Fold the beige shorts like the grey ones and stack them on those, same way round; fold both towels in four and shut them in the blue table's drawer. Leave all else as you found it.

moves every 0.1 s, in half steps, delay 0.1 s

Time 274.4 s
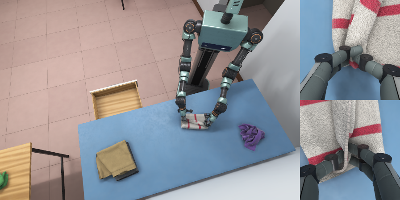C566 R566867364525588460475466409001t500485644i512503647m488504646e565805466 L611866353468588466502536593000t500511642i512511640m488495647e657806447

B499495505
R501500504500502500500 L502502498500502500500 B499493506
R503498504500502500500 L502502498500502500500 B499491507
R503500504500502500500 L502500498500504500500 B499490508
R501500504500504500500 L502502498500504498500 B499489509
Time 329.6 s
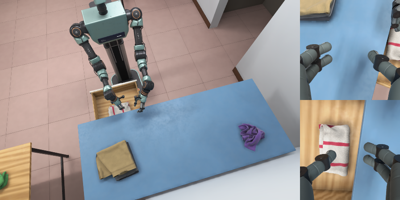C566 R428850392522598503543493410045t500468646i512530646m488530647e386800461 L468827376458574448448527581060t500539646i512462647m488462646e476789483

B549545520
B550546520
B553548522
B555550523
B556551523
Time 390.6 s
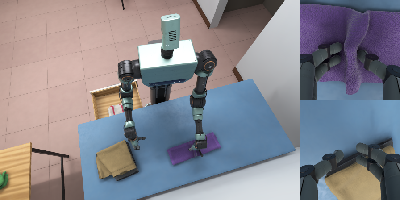C566 R462838303511597480510479403020t500481645i512518646m488518647e444783393 L581870300500600500405500468026t500521646i512480647m488477646e575778372

Li500507499
hold
Li500506500
Li500506500
Lt500495499i500504499m500502500
Lt500484494i500512495m500511497
Lt500474488i500520491m500519494
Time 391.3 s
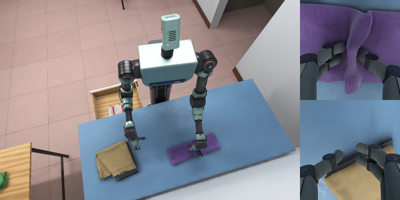C566 R462838303511597480510479403020t500481645i512518646m488518647e444783393 L581870301500600499405500468020t500519645i512485647m488479646e575778373

Lt500475487i500521490m500519493
Lt500479489i500519491m500516494
Lt500479489i500519492
hold
hold
Li500519491
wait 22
L501494506
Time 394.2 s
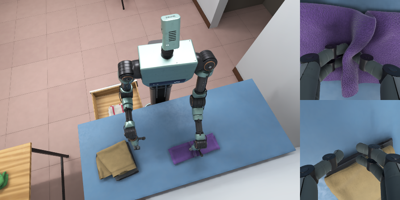C566 R462838303511597480510479403020t500481645i512518646m488518647e444783394 L581871301500600500405500468005t500511643i512490645m488488644e575778372

L501482506
L501466504
L498452502t500479489i500520491m500513495
L499444504
L501442504
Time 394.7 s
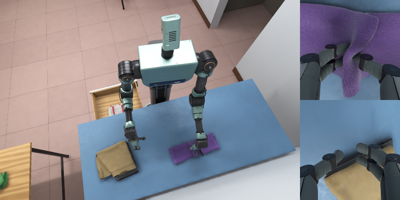C566 R462838303511597480510479403020t500481645i512518646m488518647e444783394 L581863301500600500405500468005t500511643i512490645m488488644e574779376

L500440502t500478488m500514494
L500440500
L500440500
L502440500
L502440500
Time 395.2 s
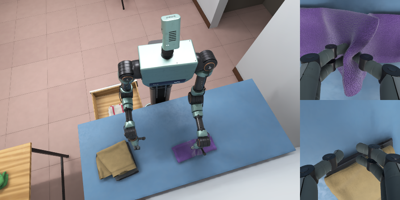C566 R462838303511597480510479403020t500481645i512518646m488518647e444783394 L581848301500600500405500468004t500511643i512490645m488488644e573781380

L502440500
L502442500
L502444498
L501442492500504500500
L502442486500506500500
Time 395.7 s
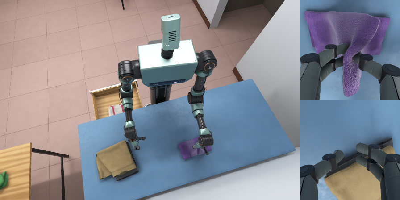C566 R462838303511597480510479403020t500481645i512518646m488518647e444783394 L581832300500600500405500468004t500511643i512490645m488488644e572780379

L503442479500506500500
L502446475500506500500
L502448473500506500500
L504448471500508500500
L503450467500510500500
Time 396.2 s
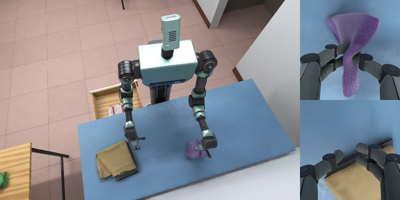C566 R462838303511597480510479403020t500481645i512518646m488518647e444783394 L582818293500600500403500474004t500511643i512490645m488489644e573777371

L503454467500510500500
L505456465500510500500
L505458463500512500500
L506462461500512500500i500521490
L505468463500510500500
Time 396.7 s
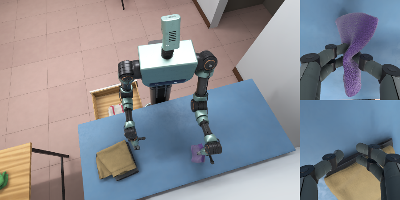C566 R462838303511597480510479403020t500481645i512518646m488518647e444783394 L583808283500600500401500484004t500510643i512490646m488489644e575771359

L504472469500508500500
L503478477500506500500
L503488490
L502496498498502500500t500478488
hold
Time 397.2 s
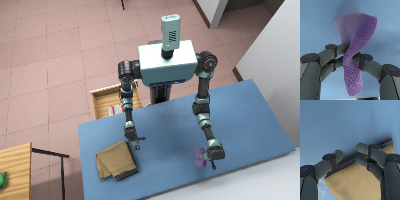C566 R462838303511597480510479403020t500481645i512518646m488518647e444783394 L584804277500600500401500488004t500510643i512490646m488489644e576767354

R500498502
Lm500514494
hold
hold
hold
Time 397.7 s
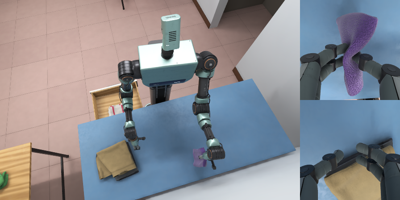C566 R462838303511597480510479403020t500481645i512518646m488518647e444783394 L584804277500600500401500488004t500510643i512490646m488489644e576767354

hold
hold
hold
hold
hold
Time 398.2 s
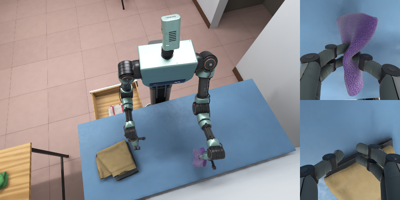C566 R462838303511597480510479403020t500481645i512518646m488518647e444783394 L584804277500600500401500488004t500510643i512490646m488489644e576767354

hold
hold
hold
hold
hold
